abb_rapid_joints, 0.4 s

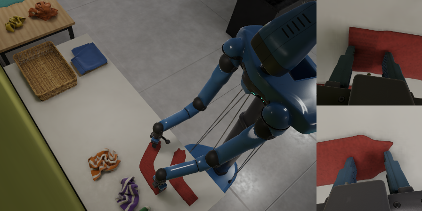R joints -12 12 69 0 -81 53, 490 -127 820, 0 0 -100, -66 -75 0, 47. L joints -5 25 50 0 -75 19, 562 176 821, 0 0 -100, 25 -97 0, 47. Torso joints 811. Base. Camera 845 631 2554, -22 -51 -83, -95 29 8
T_ROB_R: MoveAbsJ [-12.2,11.9,69.4,0.1,-81.2,53.3], vmax, fine, tool0;
T_ROB_R: g_MoveTo 47.3;
T_ROB_L: MoveAbsJ [-4.8,25.0,49.9,-0.2,-74.7,19.5], vmax, fine, tool0;
T_ROB_L: g_MoveTo 47.4;
Set_torso [811.1];
Set_base [0.0,0.0,0.0];

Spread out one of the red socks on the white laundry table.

T_ROB_R: MoveAbsJ [-12.1,12.4,67.4,0.1,-79.7,53.7], vmax, fine, tool0;
T_ROB_R: g_MoveTo 44.2;
T_ROB_L: MoveAbsJ [-4.8,25.8,47.3,-0.2,-72.9,19.4], vmax, fine, tool0;
T_ROB_L: g_MoveTo 44.4;
Set_base [0.0,-0.1,0.0];
